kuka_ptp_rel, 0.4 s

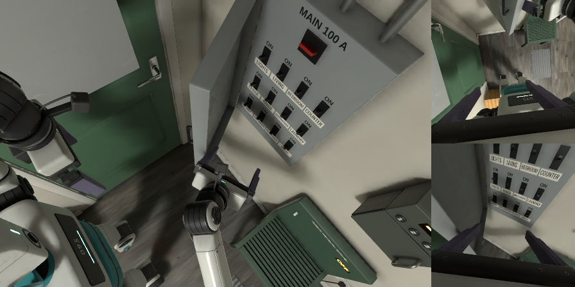R joints 106 33 -76 97 -107 74 44, 609 -63 1240, 70 30 -64, 40 -92 0, 128. L joints 165 19 -112 75 -24 115 -123, 286 107 1388, 0 0 -100, 0 -100 0, 128. Torso joints 392. Camera 396 -178 1906, 28 27 -92, 79 -61 6

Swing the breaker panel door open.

R: PTP_REL {A1 2.10, A2 -8.21, A3 -1.33, A4 0.25, A5 -0.93, A6 0.60, A7 6.34}
R: GRIP(128.0)
L: PTP_REL {A1 -0.03, A2 -0.07, A3 0.00, A4 -0.09, A5 0.00, A6 0.03, A7 -0.02}
